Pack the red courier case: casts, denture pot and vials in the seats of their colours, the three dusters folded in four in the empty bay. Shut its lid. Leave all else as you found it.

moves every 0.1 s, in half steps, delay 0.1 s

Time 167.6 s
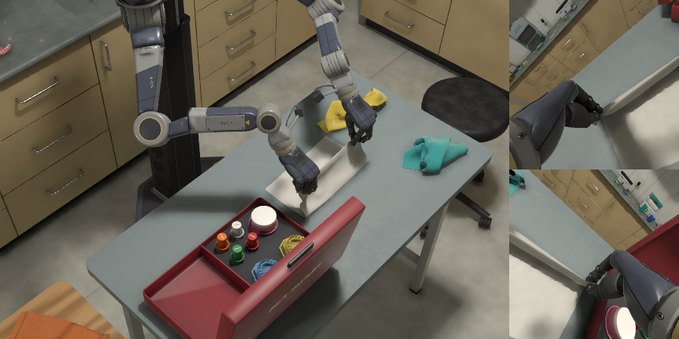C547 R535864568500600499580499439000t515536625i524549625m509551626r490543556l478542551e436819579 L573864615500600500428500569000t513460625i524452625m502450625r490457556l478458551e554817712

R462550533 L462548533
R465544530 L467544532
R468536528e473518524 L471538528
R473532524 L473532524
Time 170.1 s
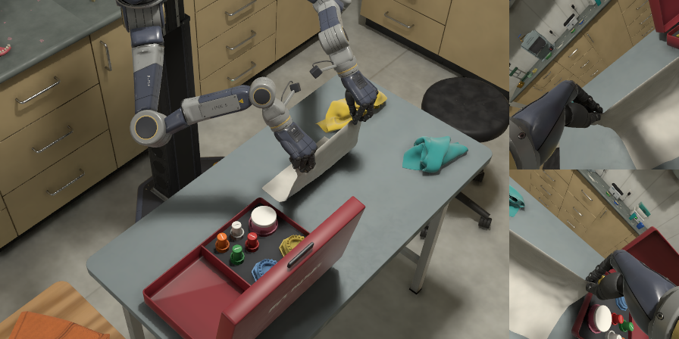C547 R534839567504600496579494439000t515536625i523549625m508551626r490543556l478542551e435815575 L574839613504600496429505571000t513460625i524452625m502450625r490457556l478458551e558811710

R515420487496500493500e524460476 L515422487495500494500e524458482
R515422487496500493500 L515422487495500494500e521462482
R512432487495500494500 L515430490495500494500e517466483
R511440488495500494500 L512440489493502495500e512472484
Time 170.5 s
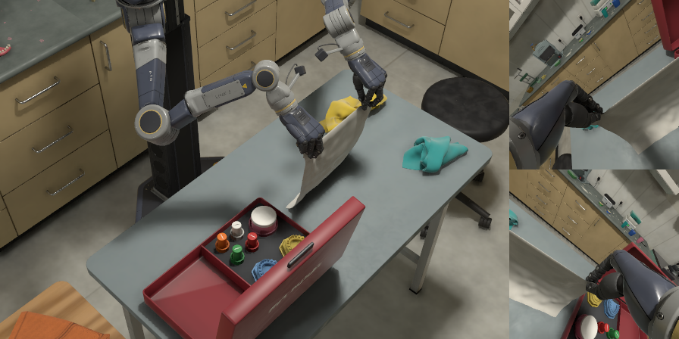C547 R538822564509599493579489440000t515536625i523549625m508551626r490543556l478542551e441806569 L578822610508599492430511570000t513460625i524452625m502450625r490457556l478458551e563803706

R509454489496500495500 L511454491495500497500e509478489
R509466492496500495500 L510466494496500495500
R506474495 L507476496
R505482496497500497500 L506482498497500497500
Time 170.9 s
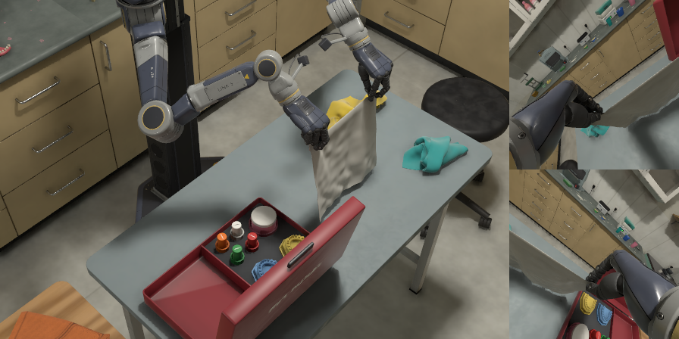C547 R541813561513599490578484440000t515536625i523549625m508551626r490543556l478542551e444801567 L580813607511599489431516570000t513460625i524452625m502450625r490457556l478458551e566798704

R502490499 L502488499
hold
hold
hold
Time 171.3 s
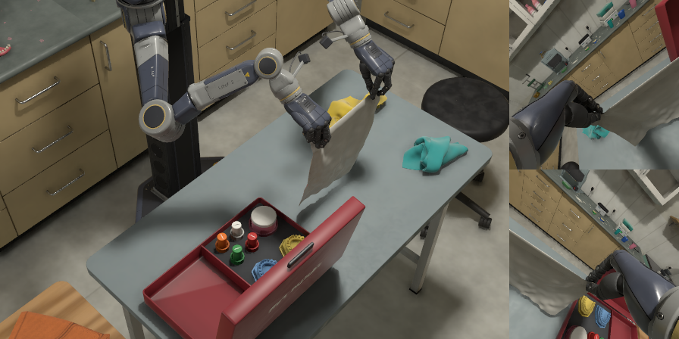C547 R541811561513599489578483440000t515536625i523549625m508551626r490543556l478542551e444800566 L581811607512599488431517570000t513460625i524452625m502450625r490457556l478458551e566797703

hold
hold
hold
hold
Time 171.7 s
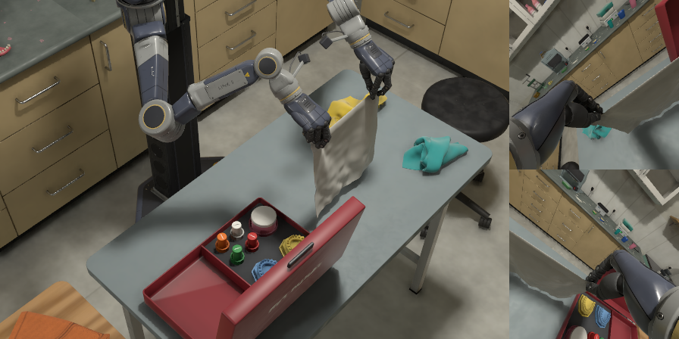C547 R541811561513599489578483440000t515536625i523549625m508551626r490543556l478542551e444800566 L581811607512599488431517570000t513460625i524452625m502450625r490457556l478458551e566797703

hold
hold
hold
hold
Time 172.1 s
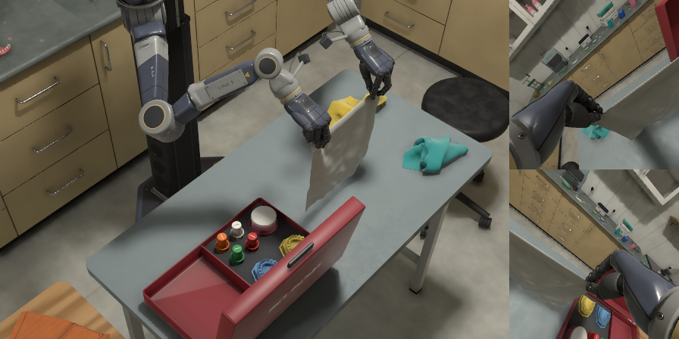C547 R541811561513599490578483440000t515536625i523549625m508551626r490543556l478542551e444800566 L581811607512599488431517570000t513460625i524452625m502450625r490457556l478458551e566797703

hold
hold
hold
R491510508 L492510509
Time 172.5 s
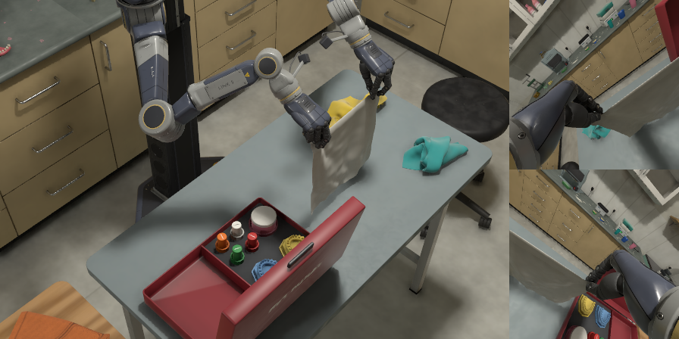C547 R541811561513599490578483440000t515536625i523549625m508551626r490543556l478542551e444800566 L581811607512599488431517570000t513460625i524452625m502450625r490457556l478458551e566797703

R482522516501500502500 L483522517503500503500
R472530522503500503500 L473532524
R467538526504498505500 L467538529503500503500
R462546533504500505500 L462546533504500505500
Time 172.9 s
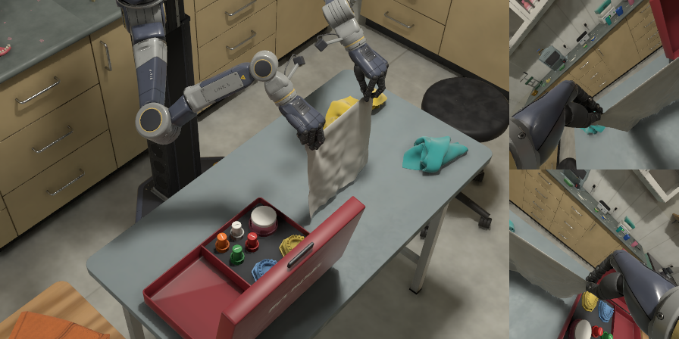C547 R537817564512599491579485440000t515536625i523549625m508551626r490543556l478542551e442803568 L577817610510599489430515570000t513460625i524452625m502450625r490457556l478458551e565800706

R458552537504500505500e466534516 L459552536505500503500e485530529
R455558540504500505500 L455558540505500503500e481534533
R452562542502500506500 L452562542504500505500e474540537
R452562542502500506500 L453562544504500505500
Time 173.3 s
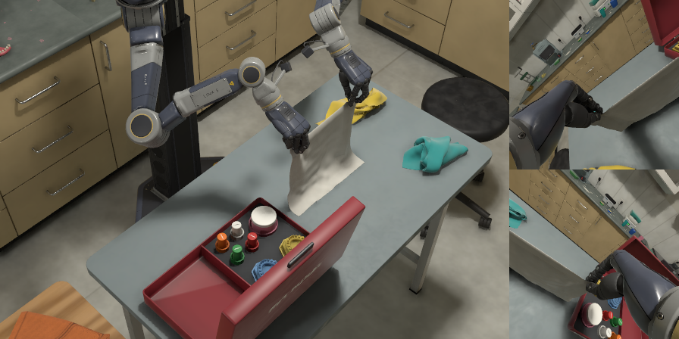C547 R528829573509599494579489440000t515536625i523549625m508551626r490543556l478542551e434811572 L568829618507599493430510570000t513460625i524452625m502450625r490457556l478458551e561808712

R455558540504500505500 L455558542505500503500
R455554537504500505500 L456554538505500503500
R458552534502500506500e461528532 L459552536504500505500
R460552533502500506500e461524532 L461550534504500505500
